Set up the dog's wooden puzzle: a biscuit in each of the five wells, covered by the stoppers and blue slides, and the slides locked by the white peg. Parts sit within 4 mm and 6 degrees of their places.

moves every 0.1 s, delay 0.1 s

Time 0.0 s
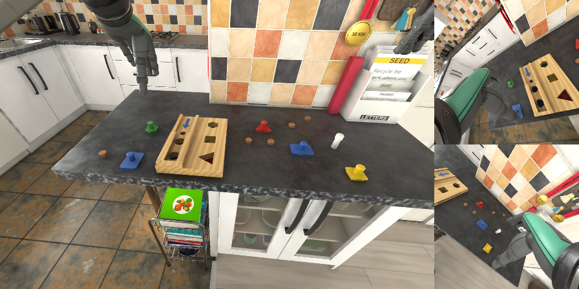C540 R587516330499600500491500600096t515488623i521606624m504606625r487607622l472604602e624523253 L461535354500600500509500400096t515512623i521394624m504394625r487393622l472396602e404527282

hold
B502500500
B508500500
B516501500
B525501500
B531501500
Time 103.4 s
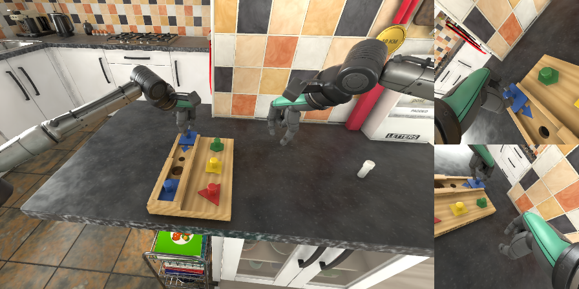C540 R539566344500600500460500592015t515526624i515568625m506543574r490540566l479539560e617527271 L476582371500600502461502408007t515469624i516438625m506456563r490457556l478458551e411548285

Lt500501500i500499500r500501500
Lt500502500i500498500
Lt500502500i500498500
Lt500502500i500498500
Lt500502500i500497500m500501504r500500503l500502503
L500500498t500502500i499497500m500500506r500501503l500501503
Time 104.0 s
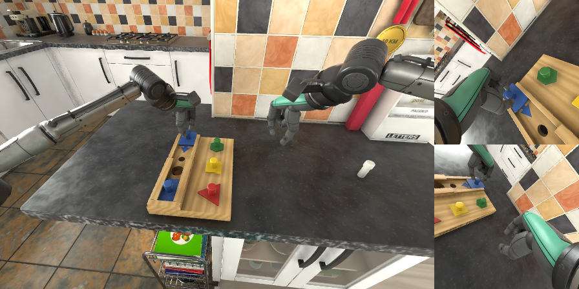C540 R539566344500600500460500592015t515526624i515568625m506543574r490540566l479539560e617527271 L476582371500600502461502408012t515472624i516435625m506456563r490458556l478458551e411548285

L498500492m500500506r500501507l501502505
L495501484m500500506l500501503
L493501476m500500502l500500503
L493501468m500500502r500500502l500500502
L494499461m500500502r500500502
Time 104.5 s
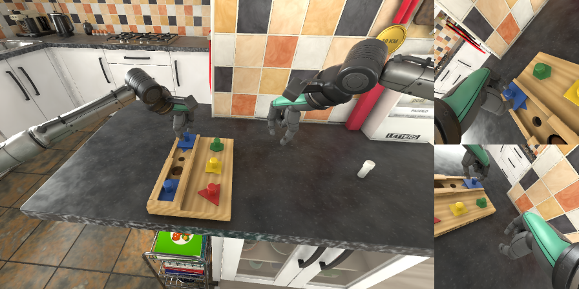C540 R539566344500600500460500592015t515526624i515568625m506543574r490540566l479539560e617527271 L474583364500600502461502408015t515474624i515432625m506456571r490460564l478460557e404550280

L495499455
L496499452m500500502l501500501e474499478
L496500454e476497478
L497500462
L498500472l500501501
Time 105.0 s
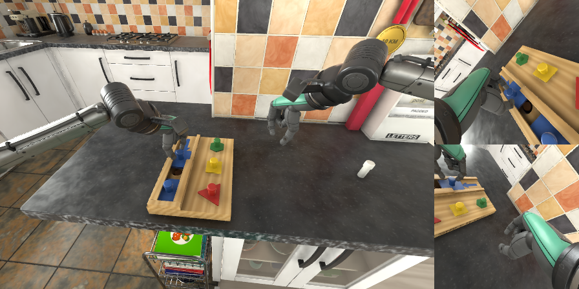C540 R539567344500600500460500592015t515526624i515568625m506543574r490540566l479539560e617527271 L472583342500600503461503408015t515474624i515432625m507457573r490460565l479460558e392550269

L498500481
L499499487
L500495496
L501491503
L501487505t500501501
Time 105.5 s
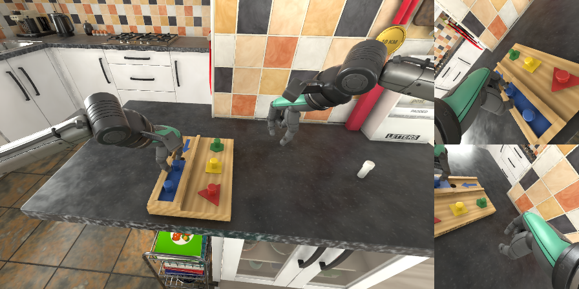C540 R539567344500600500460500592015t515526624i515568625m506543574r490540566l479539560e617527271 L471582335500600502461502408015t515474624i515431625m507456573r490460565l479461559e390550267

L500486502m500500501
L500490500r500500501
L500496500
L500499500
hold
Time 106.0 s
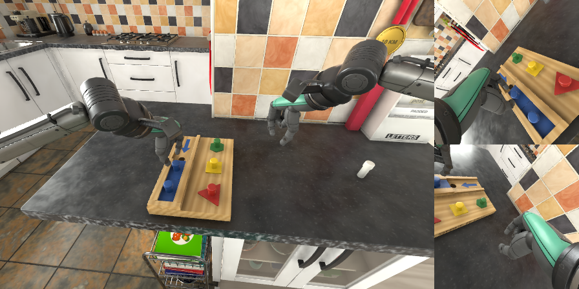C540 R539567344500600500460500592015t515526624i515568625m506543574r490540566l479539560e617527271 L472577336500600502461502408015t515475625i515432625m507457574r490460566l479461559e390548268

R501500500t500498500i500502500 L499499500
R507501500500501500500 L495495499
R516502499500502500500 L489490496
R530503498500504500500 L477488492
R541505497500506500500 L465487488
R549506497500507500500 L455488484
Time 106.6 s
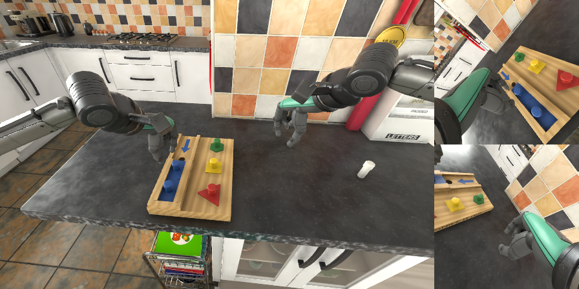C540 R548568343500600500464500593018t515524624i515570625m506544575r490540566l479539560e621529263 L465574334500600502461502408015t515475625i515432625m507457574r490460566l479461559e385546262

R552506497500507499500 L451489482499500500500
R554507498500507499500 L449490483
R554507498500507500500 L449490484
R555507498500507500500 L452491484499500500500
R555507497500508500500 L457492485
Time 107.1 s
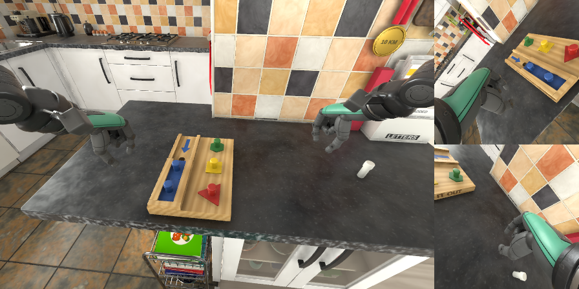C540 R574571342500600500476500597018t514524624i515570625m506544575r490540566l479539560e627533246 L440569325500600502461502408015t515475625i515432625m507457574r490460566l479461559e374539238

R554507497500508500500 L468495489
R554508498500507499500 L478497493499500500500
R550509499499506499500e502505483 L489499497
R543509499500506500500e501506487 Le500498498
R529509499500505500500
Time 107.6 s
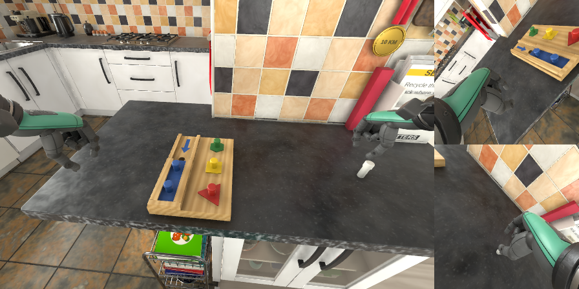C540 R601575341500600500488500599018t514524624i515570625m506544575r490540566l479539560e628534236 L428566321501600501460501408015t515475625i515432625m507457574r490460566l479461559e372535229

R515507499
R505508499 L500501499
R502503500
R500501501
R500500500
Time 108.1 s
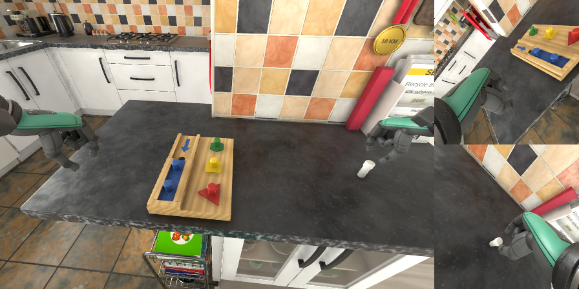C540 R608579341500600500491500600018t514524624i515570625m506544575r490540566l479539560e628535235 L428566321501600500461501408015t515475625i515432625m507457574r490460566l479461559e372535229

hold
hold
R500505500
R501510500
R502515500
R501517500t501502500i500498500
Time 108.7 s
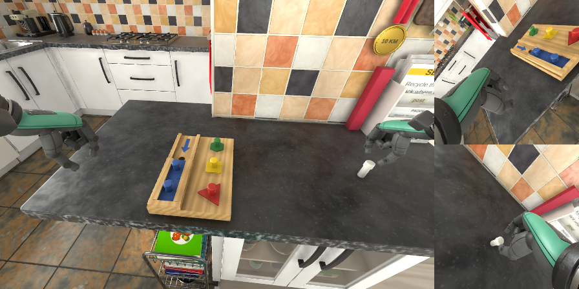C540 R608581341500600500491500600018t514524624i515570625m506544575r490540566l479539560e628535235 L428567321500600500461501408015t515475625i515432625m507457574r490460566l479461559e372535229

R500516500t501503500m500500499r500500499l500500499
R500513499t501508499i501492499m500500497r500500498l500501498
R500507500t500501500i500499500m500500499r499500500l500501500
Rt500506499i500494499m500500499r500500499l500500499
Rt499497501i499503501m500500502r500500501l500500501
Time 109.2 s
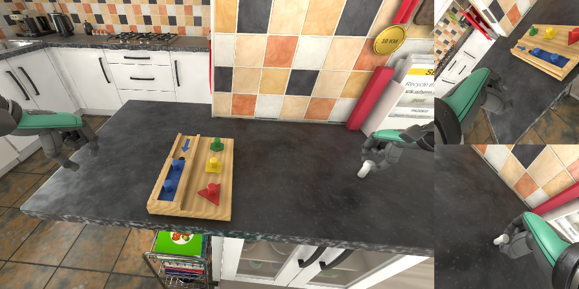C540 R608588341500600500491500600011t515529624i516565625m506544573r490540565l479540559e628535235 L428567321500600500461501408015t515475625i515432625m507457574r490460566l479461559e372535229

Rt500500501i500500501
Rt500501500i500499500
Rt501510497i501489497m500500498r500500498l500500498
Rt501517495i502483495m500500497r500500497
Rt500501500i500499500m500500501r500500501l500500501
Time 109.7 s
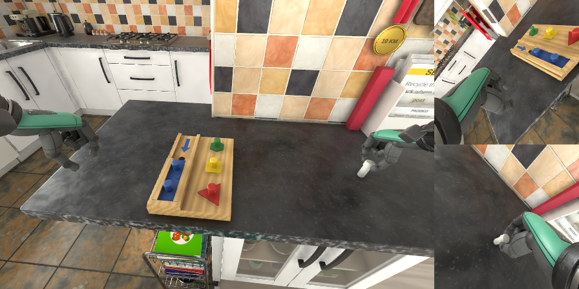C540 R608588341500600500491500600008t515531624i515563625m506543572r490540564l478539558e628535235 L428567321500600500461501408015t515475625i515432625m507457574r490460566l479461559e372535229

Rt500506499i501494499m499500500r500501500l501500500
Rt501513496i502487496m500500497r500501498l501501498
Rt501516495i502484495m500500497r500500497
R500498500t502517495m500500497r500500497
R499491500i503484495m500500497r500500497l500500498
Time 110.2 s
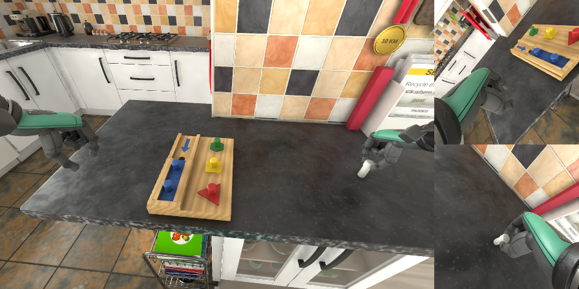C540 R608587341500600500491500600007t515531624i515563625m506543570r490540562l479540556e628535235 L428567321500600500461501408015t515475625i515432625m507457574r490460566l479461559e372535229

R496482500l500500498
R484475501500499500500t502515495m500500497r500500497l500500498
R468472502500498500500
R453477503500497500500m500500497r500501497l500501498
R446485503500497500500
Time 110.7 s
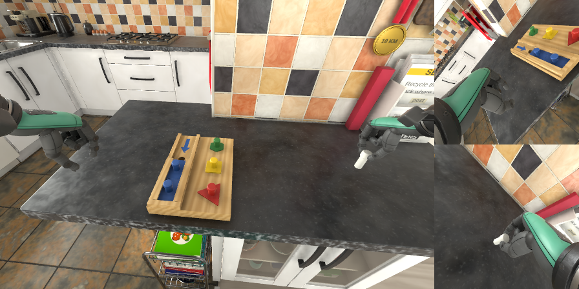C540 R597576342500600500489500599007t515531624i516563625m506544566r490541558l479541553e628534238 L428566321500600500461501408015t515475625i515432625m507457574r490460566l479461559e372535229

R442492503499497500500
R441494503500497500500m500501498r499501499l500501498
R441496503500497500500
R441496503500496500500e491492536
R441496503500496501500e487490539
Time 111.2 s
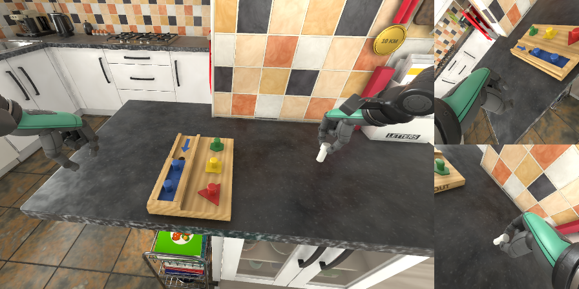C540 R567574343501600500483500599008t515532624i516563625m506545563r490542556l478542551e625532254 L428567321500600500461500408015t515475625i515432625m507457574r490460566l479461559e372535229

R441495504500497501500e484489540
R441497503500497500500e480491542
R441495504500496500500
R441495503500496500500
R442496503500497501500
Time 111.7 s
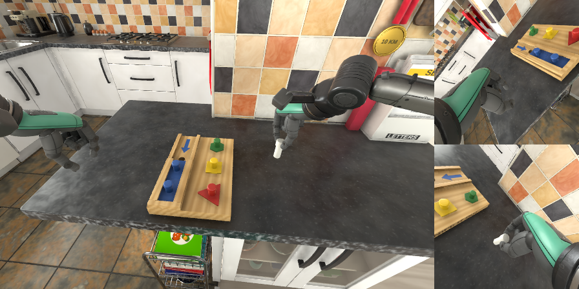C540 R537572345500600499477501597007t515532624i516563625m506545563r490542556l478542551e614527275 L428567321500600500461500408015t515475625i515432625m507457574r490460566l479461559e372535229

R441495503501497501500e464490539
R442496504501497500500e460488537
R441495504501496500500
R441496503500496500500
R441495503500497501500
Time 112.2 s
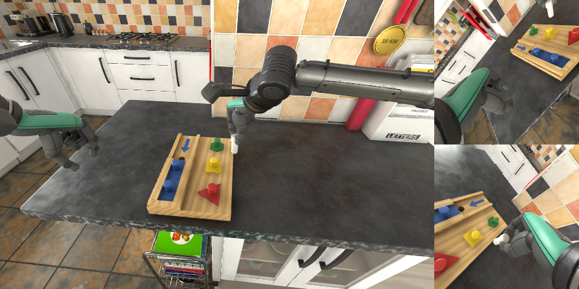C540 R509570347500600500472500596007t515532624i516563625m506545563r490542556l478542551e598523290 L428567321500600500461500408015t515475625i515432625m507457574r490460566l479461559e372535229

R442496503500497501500e451494524
R442498503501497500500e450495520
R444501503501497500500e451498516
R454509502501497501500e458503512
R468515502
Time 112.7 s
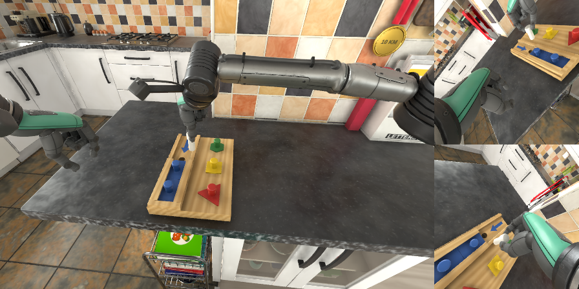C540 R478570349500600500467500594007t515532624i516563625m506545563r490542556l478542551e569521303 L428567321500600500461501408015t515475625i515432625m507457574r490460566l479461559e372535229

R484517501500499501500
R495513501
R501508500
R501504500
hold
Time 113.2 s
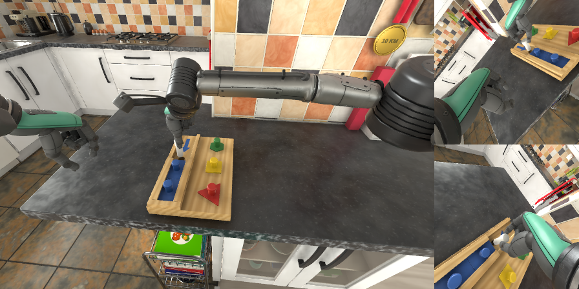C540 R474576349500600500466500594007t515532624i516563625m506545563r490542556l478542551e565524304 L428566321500600500461501408015t515475625i515432625m507457574r490460566l479461559e372535229

Rt503515495r500501499
hold
hold
R501501499501500499500
R500503499503500499500
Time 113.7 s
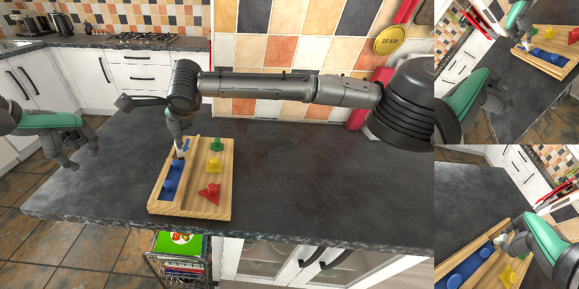C540 R474576349500600500466500594008t516531624i516563625m506545563r490543556l478542550e565524304 L428566321500600500461500408015t515475625i515432625m507457574r490460566l479461559e372535229

R500505499503500500500
R500505499503500500500
R501504500
R500503500
R500503500
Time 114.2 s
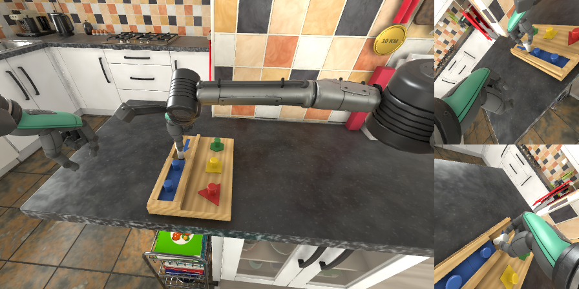C540 R474578349500600504466496594008t516531624i516563625m506545563r490543556l478542550e566525304 L428566321500600500461500408015t515475625i515432625m507457574r490460566l479461559e372535229

R500503500
R500504500
R500504500
R500505499
R500506500
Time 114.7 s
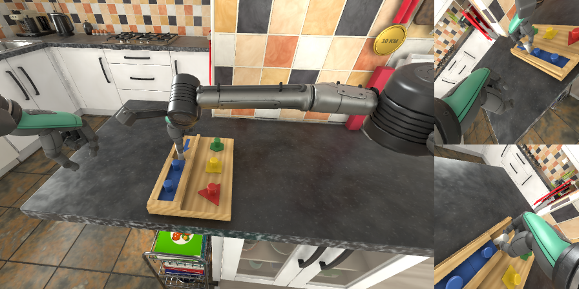C540 R474580349501600504466496594008t516531624i516563625m506545563r490543556l478542550e565526304 L428566321500600500461501408015t515475625i515432625m507457574r490460566l479461559e372535229

R500509500
R500510500
R500510499
R500510500t501511497i501488496
Rt500504499i500496499
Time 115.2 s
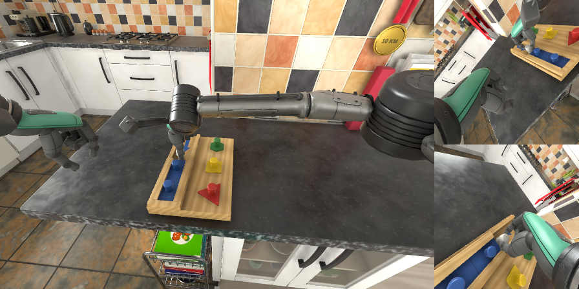C540 R474585349501600504466496594008t516531624i516563625m506545563r490543556l478542550e565528304 L428566321500600500461501408015t515475625i515432625m507457574r490460566l479461559e372535229

R501502500t500499500i500501500
Rt500499500
Rt500498500i500502500
Rt500498500i500502500
Rt500498500
